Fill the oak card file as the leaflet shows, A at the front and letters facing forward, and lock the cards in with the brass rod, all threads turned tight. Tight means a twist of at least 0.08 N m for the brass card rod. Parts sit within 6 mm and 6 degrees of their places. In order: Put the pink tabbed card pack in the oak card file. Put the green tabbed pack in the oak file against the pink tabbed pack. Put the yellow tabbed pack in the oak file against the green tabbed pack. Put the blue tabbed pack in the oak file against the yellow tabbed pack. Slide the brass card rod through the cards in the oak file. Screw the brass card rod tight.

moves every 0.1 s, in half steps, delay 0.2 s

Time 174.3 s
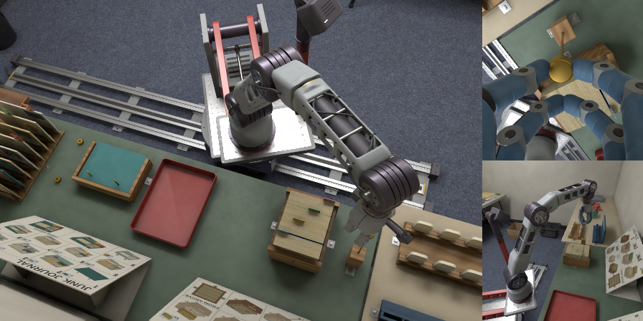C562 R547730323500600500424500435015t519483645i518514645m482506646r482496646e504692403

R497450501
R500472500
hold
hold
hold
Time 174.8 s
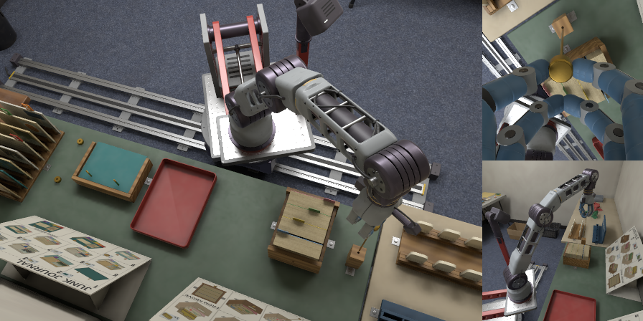C562 R547719323500600500424500435015t519483645i518514645m482506646r482496646e507696399

B500499501
B497494508
B492485521
R499498502 B486474537
B480465551
B475458563
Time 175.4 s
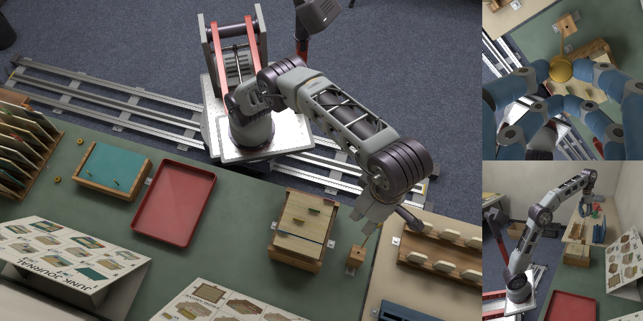C562 R551719328500600500427500432015t519483645i518514645m482506646r482496646e508696403

B470454571
B465453575
B462454575
B462458572
B464464565
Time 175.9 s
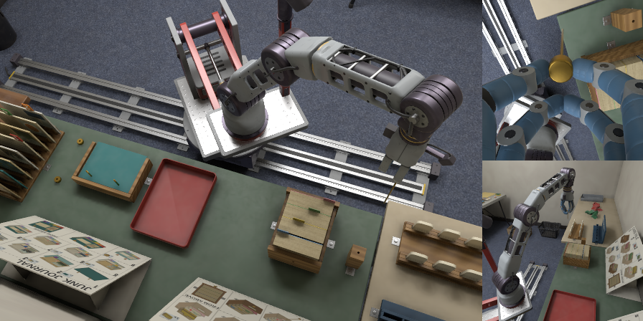C562 R571719363499600500445500416015t519483645i518514645m482506646r482496646e511696428

B469472555
B475480542
B484488528
B493495512
hold
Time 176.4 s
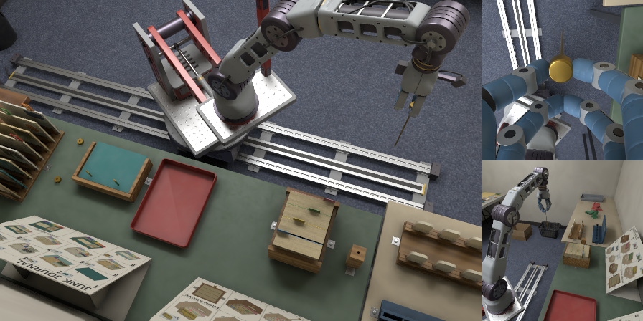C562 R581719401499600500463500407015t519483645i518514645m482506646r482496646e511695450

hold
hold
hold
hold
R494514504492500503500
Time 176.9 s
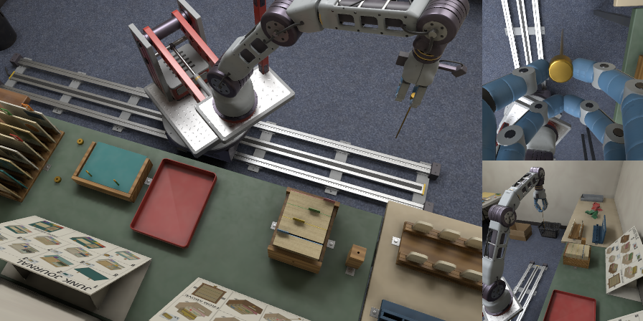C562 R582719403500600500464500407015t519483645i518514645m482506646r482496646e511695450

R486528507482500506500
R480536511477500508500
R478540510476500510500
R477544512475498509500
R477546512473498508500
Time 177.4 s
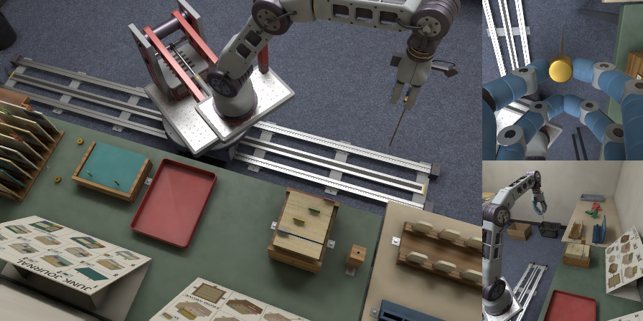C562 R578726404494599486464485408015t519483645i518514645m482506646r482496646e503690458

R475548513472500510500
R475552513471500512500
R475554513469500513500
R472556514467500512500
R472560514467500512500
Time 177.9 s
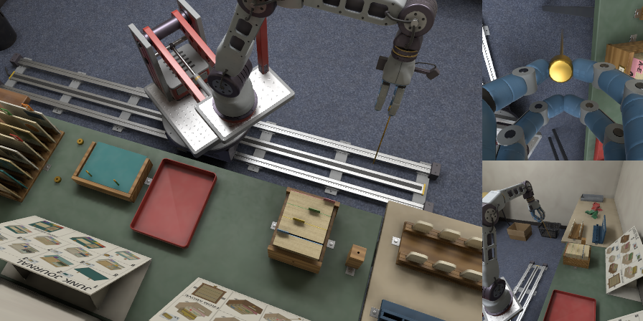C562 R572739407485591462468459415015t519483645i518514645m482506646r482496646e494685468

R470560515467500512500
R472562514467500512500
R470560515465500511500
R470564513464500513500
R470564513466500514500
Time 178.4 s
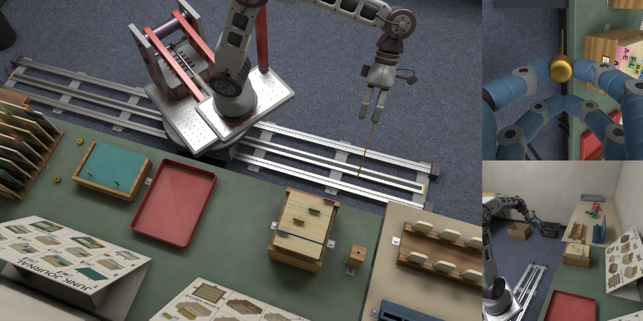C562 R564754410476573436474432431015t519483645i518514645m482506646r482496646e490683474

R470564513466502514500
R470562513467502512500
R470562513467500512500
R471560512467500512500
R473558512469500513500
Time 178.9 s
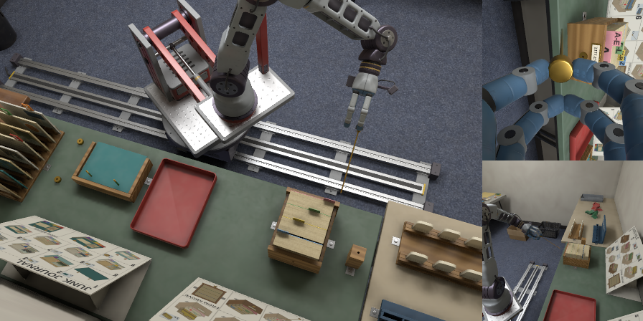C562 R556769412469547417483412456015t519483645i518514645m482506646r482496646e498685476

R474558511470502513500
R472554510471502512500
R475552509472500510500
R476548510475500509500
R479548508476500510500
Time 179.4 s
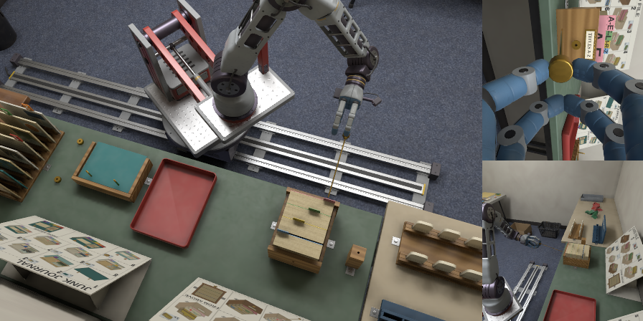C562 R549783415466520408493402481015t519483645i518514645m482506646r482496646e516693477

R480544507476500510500
R481538505479502508500
R490522504488502503500
R497508503496500500500
hold
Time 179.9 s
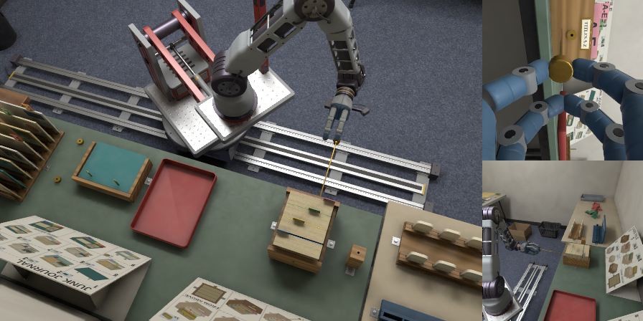C562 R544792417465500406500400499015t519483645i518514645m482506646r482496646e531704478

hold
hold
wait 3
R492488494
R483478488500502500500
R478474484
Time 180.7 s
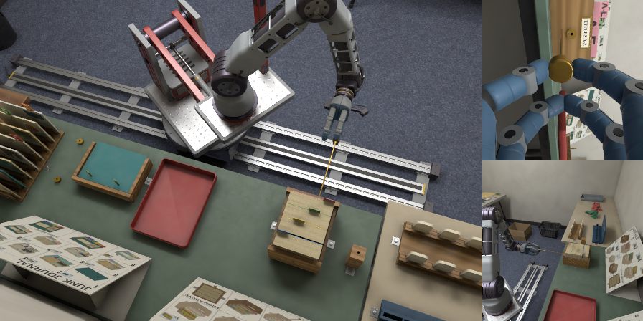C562 R544792416465500406500400500015t519483645i518514645m482506646r482496646e531703478

R482478486499502502500
R488484493
hold
R500498500498500499500
R500500500
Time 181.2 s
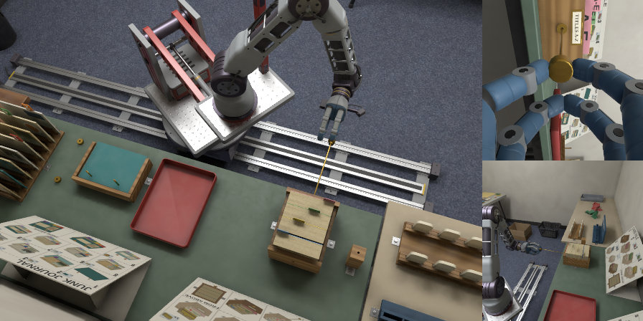C562 R540787414464500407500400500015t519483645i518514645m482506646r482496646e526700476

hold
hold
R498500495
R496500490
R495500487
R497500488
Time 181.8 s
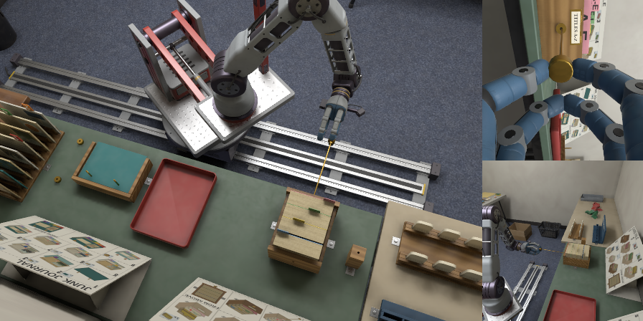C562 R539787413464500407500400500015t519483645i518514645m482506646r482496646e526700475

R497500492
hold
hold
hold
R496492483518500545500
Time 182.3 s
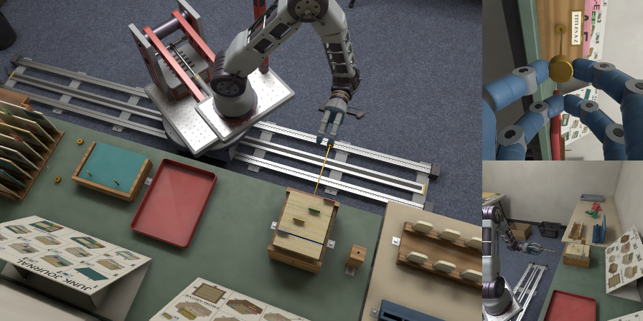C562 R539787411464500407500400500015t519483645i518514645m482506646r482496646e526700474

R493486466535500591500
R490482448544500617500
R490486437543500618500
R488488425544500617500
R488490421544500617500
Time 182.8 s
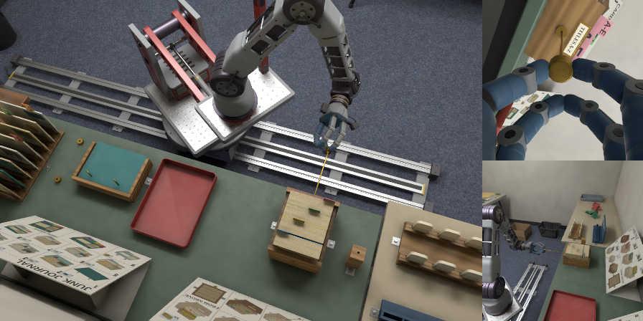C562 R537784401464499407565429475015t519483645i518514645m482506646r482496646e522698469

R490494417544498617500
R490500417544498617500t500521491i500468483
R490504422543500618500
R490506426543500618500
R493512436544500617500
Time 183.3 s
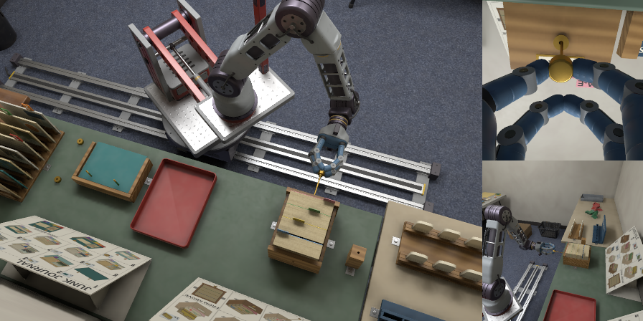C562 R534783381465499406589531466015t519483646i518514645m482506646r482496646e519698456

R493514445544500617500
R494516458544498617500
R494516469541498609500
R494512478526500572500
R496504485
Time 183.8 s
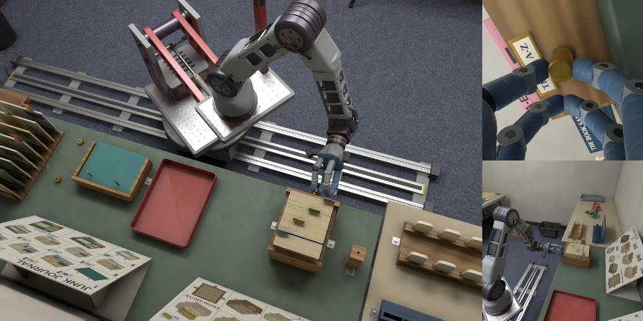C562 R532787367466500406516599494015t519483646i518514646m482506646r482496646e519701448

R496500490502500505500
R497498492497500492500
R497490492483500454500
R494484493467498410500
R491482496459498387500
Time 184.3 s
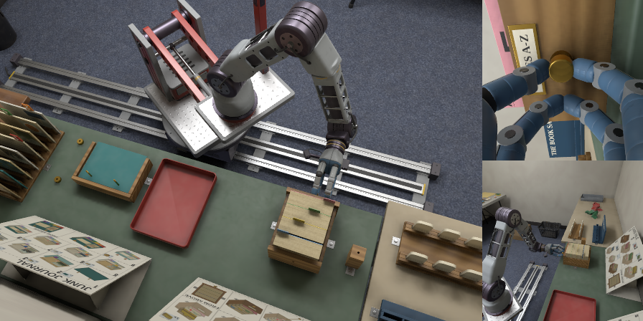C562 R531787365465500406515599494014t519484646i518515646m482506646r482496646e519702446

R488482497457498382500
R486486498455500381500
R483490499455500381500
R480494500455500381500
R480496500455498381500
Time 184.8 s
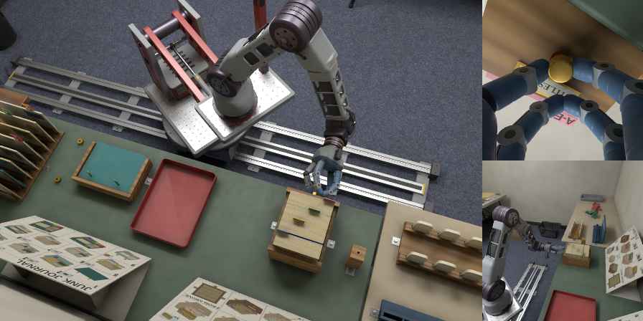C562 R528783366465500406588533466014t519483646i518514645m482506646r482496646e515699448

R480502500454500383500
R480506500454500383500
R483510499455500381500
R486512498455500381500
R490516498455500381500
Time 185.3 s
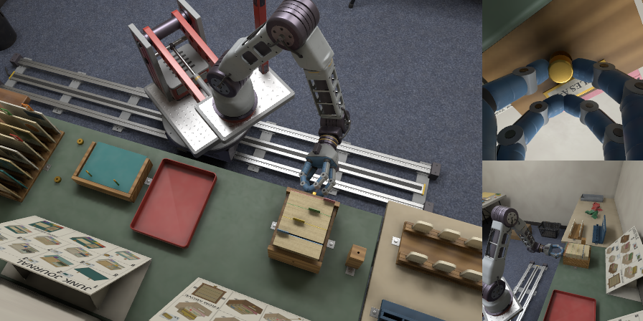C562 R524784368464500407567431474014t518483646i518514645m482506646r482496646e514698449

R493516497456500388500t500516493i500476488m500475486r500525485
R496510494470500427500t500506498i500491497m500491496r500509496
R498504495487502469500t501500500i500500501m500499500r500500501
Rt501500500i500501500m500501500r500499500
Rt500500499i500501500
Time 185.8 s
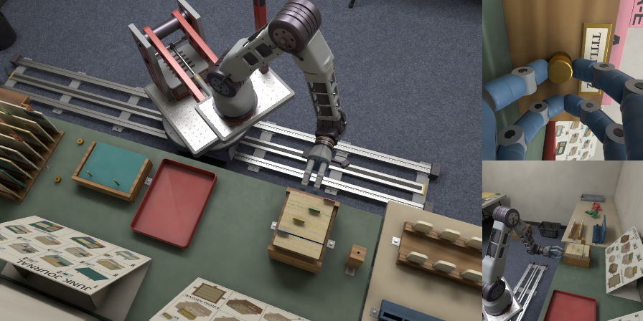C562 R522787369464500407502400499017t518482646i518515646m482507646r482495647e515699447

Rt500500499m500500499r500500498
Rt499498500i500502500m500502499r500498499
Rt500493501i500507500m500508500r500492500
Rt500491500i500509500m500513500r500488500
Rt500494500i500506500m500512500r500486500
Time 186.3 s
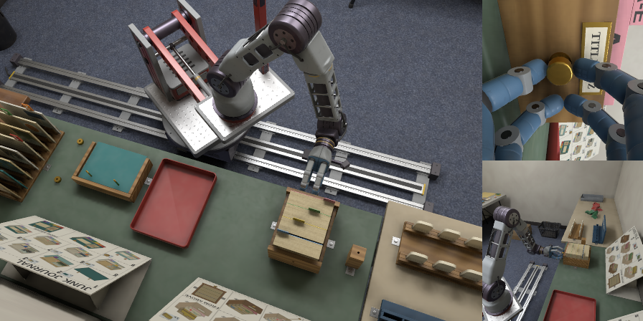C562 R522787368464500407501400499024t518478646i518518646m482510646r482491646e515699447

R500500500501500507500t500499500i500501500m500508500
R504494502517498546500t500502501
R507490505534498588500t500503501r500498501
R507484503542498611500t500503500
R510486498544500617500t500503500i500500501
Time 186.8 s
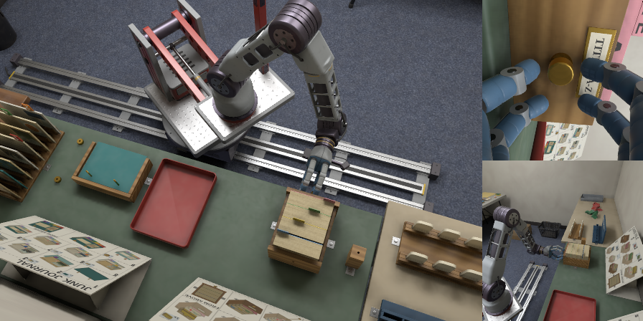C562 R523786368465500406531406488032t518474647i518523646m482522646r482478646e515699448

R513488495543500618500
R518492494543500618500
R518494494543500618500
R518498494546500617500
R518502494546500617500
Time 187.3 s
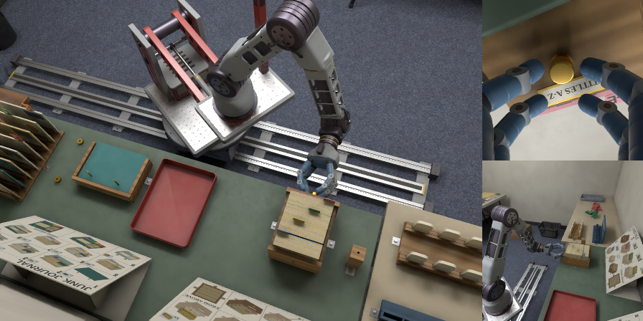C562 R526783367465500406593488465030t518477647i518523647m482522646r482477647e514698449

R518506494543500618500t500502500i500498500m500499501r500503500
R513512495543500618500t500506500i500494500m500496501r500506500
R511516494543500618500
R508516497543500618500t500505500i500494500m500494500r500505500
R505516498537500603500t500503499i500495498m500495498r500505498
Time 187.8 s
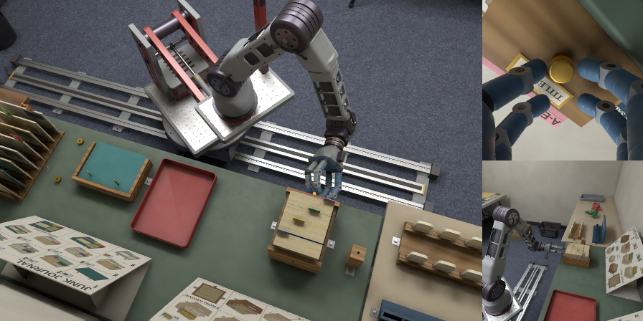C562 R530785366465500406551584481021t518482647i518519647m482520647r482482647e517700448

R502504501510500524500t500507497i500490496m500490496r500510496
R497490501478500439500t500509496i500486494m500488495r500512495
R492482503461500392500t500510496i500488495r500510496
R490484504456500383500i500487495m500494498
R487488505456500383500m500497499r500503499
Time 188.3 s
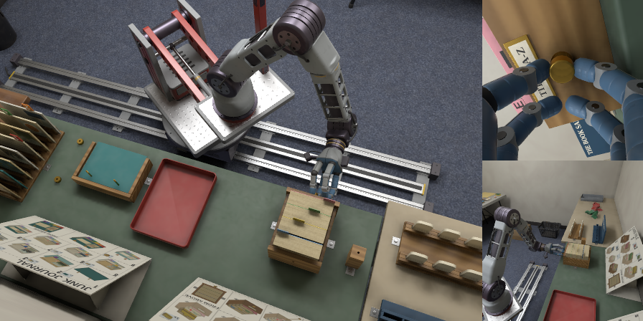C562 R530785366465500406550584482016t518484646i518516646m482507643r482494643e517700448

R484490506456500383500t500508497i500488496m500498499r500502499
R483494508457500382500i500489496
R482500507457500382500m500499500r500501500
R482504506457500382500t500507497
R484508506457500382500
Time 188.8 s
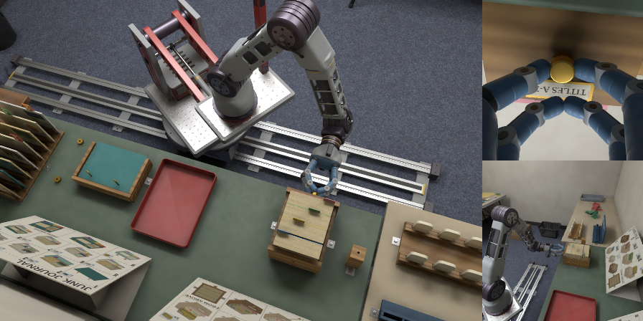C562 R526783367465500406593489465016t518484646i518516646m482507643r482494643e514698449

R486512507457500382500t500507498i500490497m500499500r500501500
R489514506456500383500
R492516503456500383500t500506498m500500499
R495518502460500390500t500505499i500493498m500501500r500500499
R497512501474500428500t500502499i500498499m500500501r500500499
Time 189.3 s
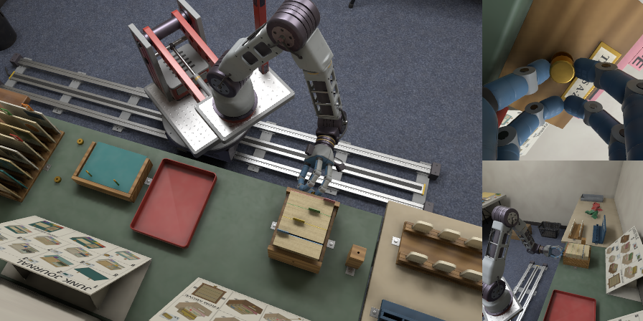C562 R523786369465500406532406488017t518483647i518516646m482508643r482493643e515699448

R500504500492500477500t500500499i500501500m500500501r500499500
R502494501515500541500t500499500
R503486499532500588500t500499500m500501500r500498501
R508482497541500613500t500499500i500501499m500502499
R510484496544500617500t500497500i500503500m500504500r500496501
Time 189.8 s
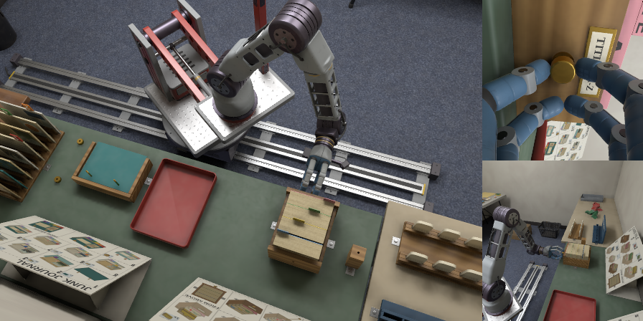C562 R523786369465500406531406488020t518482647i518519647m482509644r482493643e515699448

R513488495545502619500t500494500i500505500m500509501r500491501
R515490496543500618500t500495500i500504500m500510502r500489502
R518494494543500618500t500498500i500502500m500509502r500490502
R518498494544500617500t500502500i500498500m500502502r500498502
R518504493543500618500t500505500i500495500m500498501r500502501
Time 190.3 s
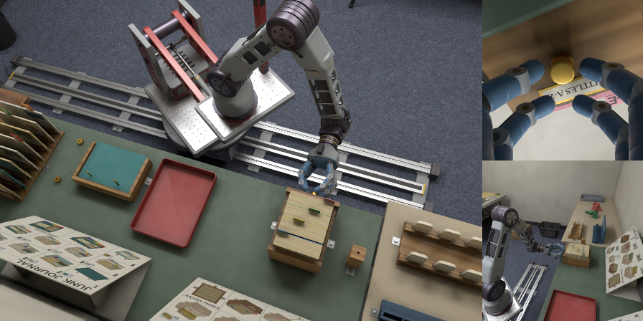C562 R526783367465500406593488465030t518476647i518523646m482519645r482482645e514698449

R518506494543500618500t500505500
R515512496545500619500t500505500i500495500m500496500r500503500
R510512496539500603500t500502499i500497499m500497499r500503499
R501502498509500525500t500505498i500492497m500492497r500508497
R493492501478500439500t500509496i500488495m500488495r500513495
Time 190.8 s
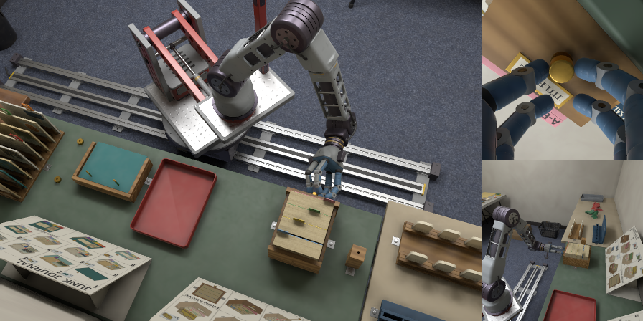C562 R530785366465500406553582480019t518482647i518517646m482516646r482484646e517700448

R487488505461500392500t500510496i500487495m500488495r500512495
R484490506456500383500i500486495r500508497
R482496506456500383500
R482500507457500382500
R482504507457500382500
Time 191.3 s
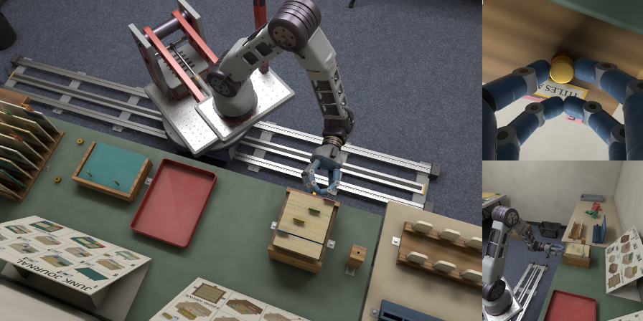C562 R527783367465500406593512465016t518484646i518516646m482507642r482494642e515698449

R484506506457500382500
R487512505457500382500
R487514505457500382500
R492518503457500382500
R495518502460500390500t500507498i500489496m500496499r500504499
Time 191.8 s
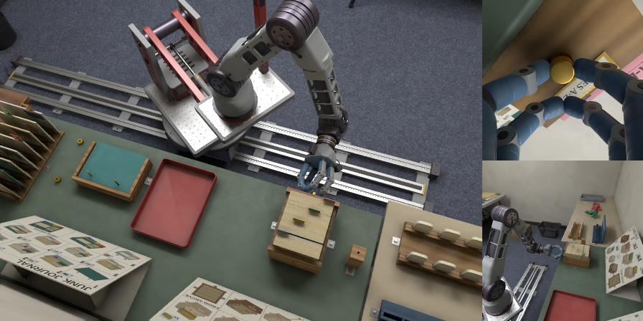C562 R523785368465500406551416481016t518484645i518516646m482507642r482494643e514698448

R497512501474500428500t500502500i500496499m500499500r500501500
R499504502492502479500t500499500i500501500m500501500r500499500
R502494501515502541500
R503486497532500588500t500499500r500499500
R506482496542500611500t500499500i500500499m500501500r500499500
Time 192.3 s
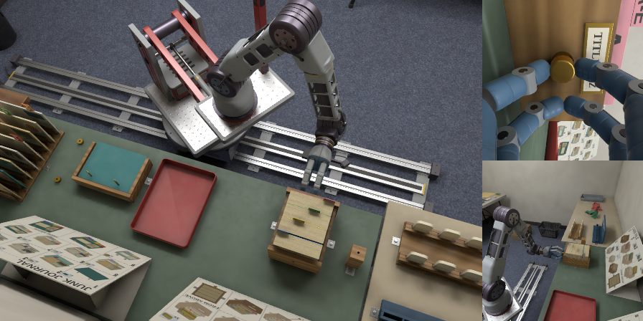C562 R523787369464500407513401495020t518483646i518519646m482508643r482493643e516699447

R510484496543500618500t500497500i500502500m500503500r500497500
R515488496545500619500t500496500i500504500m500504500r500496500
R516490494545500619500t500497500i500503500
R518494494544500617500m500508502r500491502
R518498494544500617500t501501501i500499501m500506504r500495504
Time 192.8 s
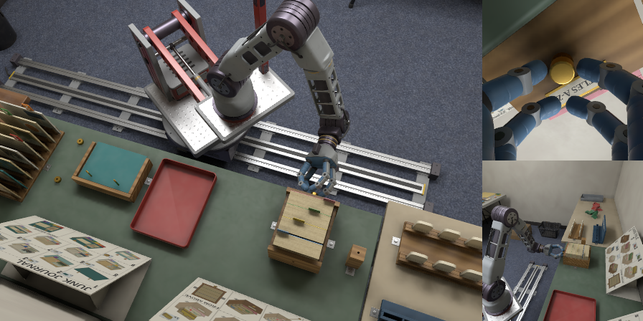C562 R525784368465500406588467467026t518478646i518521646m482511643r482489643e514698449

R518504494543500618500t501504500i500497500m500502503r500497503
R516508494543500618500i500496501
R515512496545500619500t500505500i500496500
R512512497542500611500t499500500i500499500r500501500
R508508497527500570500t500503499i500495498m500495498r500506498
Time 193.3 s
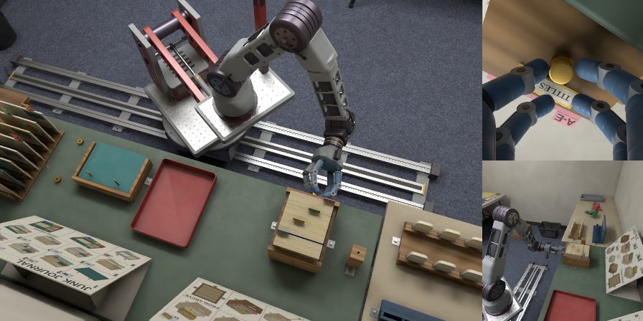C562 R530785366465500406567570475020t519482646i518518647m482515646r482484646e517700448

R503504499510500528500t500507497i500490496m500489496r500512496
Rt500510496i500487495m500487495r500514494
hold
R498500499497500492500t500510496i500487495m500493497r500507497
R495494502483500454500t500510497
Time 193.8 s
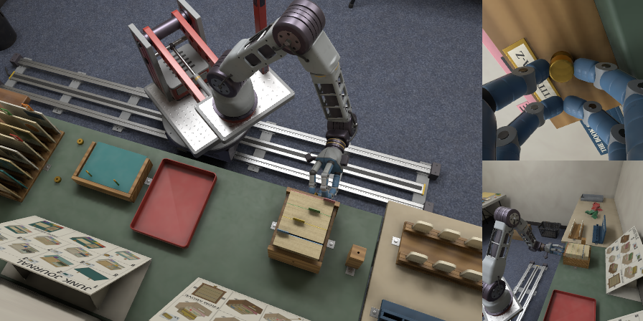C562 R531786366465500406541590485016t518483646i518516646m482507643r482494643e518701447

R490490504469500411500m500494498
R487488505459500387500
R484492506456500383500t500509497i500488496r500505498
R482496506457500382500t500508497i500489496m500496498r500504498
R482500506457500382500t500507498i500491497m500497499r500503499
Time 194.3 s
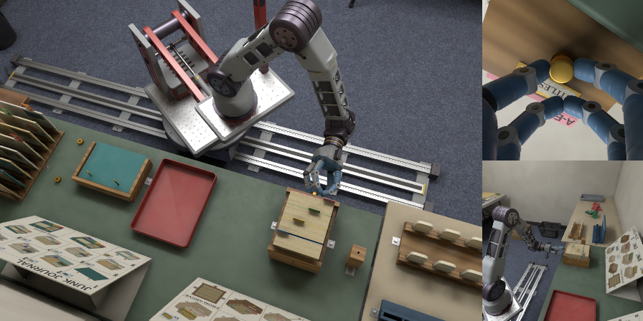C562 R528784367465500406588534467016t518484646i518516646m482506643r482494643e515699448

R482504506457500382500t501506498i500492498m500499500r500502500
R484508506456500383500t501505498i500493498r500501500
R485512504456500383500t501504498i500494498m500501500r500501500
R488516503457500382500t500503499i500495498m500501500r500499500
R492518503457500382500m500502500
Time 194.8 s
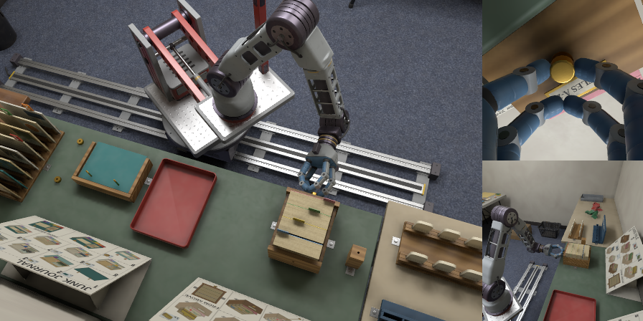C562 R524785368465500406567430475017t518484646i518517646m482507644r482493644e514698448

R495518502458500389500t500502499i500496499m500501500
R497512501472500427500t500501500i500498500m500499500
R498504499492500479500t501500500i500499500m500499500
R501492498515500541500t500499500i500500499m500501500
R503486497534500588500t500499500i500501500r500499500
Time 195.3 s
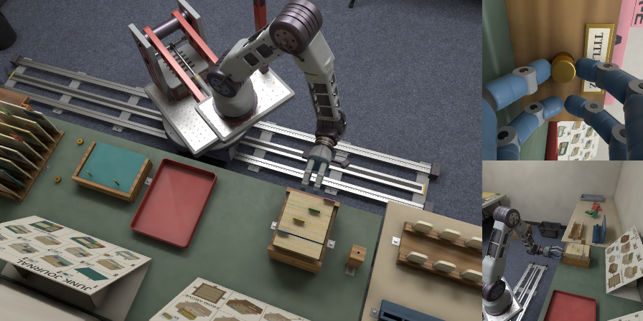C562 R523788369465500406503400499019t518483646i518518647m482508644r482493644e516700447

R508482497542500611500t500498500m500502500
R510484498543500618500t500497500i500503500m500503500r500497500
R513488495543500618500t500495500i500505500m500509501r500491501
R516490494543500618500i500504500m500511502r500488502
R518494494543500618500i500502500m500509502r500489502
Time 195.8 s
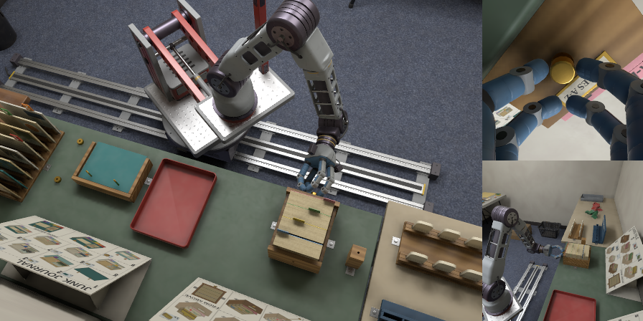C562 R525784368465500406579447470026t519479646i518521646m482513644r482489644e514698449

R518498494543500618500t500502500i500498500m500501501r500499501
R518504493543500618500t500504500i500495500m500497501r500503501
R518508494543502618500t500504500
R515512496545502619500t500504500i500495500m500497500
R510512496539500602500t500501500i500499500
